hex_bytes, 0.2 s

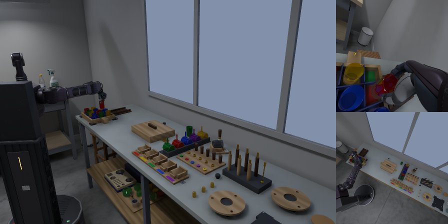R -630 594 2177, -1 100 0, 13 0 99, 40, tips 13 12 105, 20 65 106, 6 64 105, -8 35 47, -18 35 43. Base. Camera 732, -1 31 95, 100 2 0

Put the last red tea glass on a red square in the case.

7F97FC973800800800AF6800800800800800800800800800800800800800800800800800800
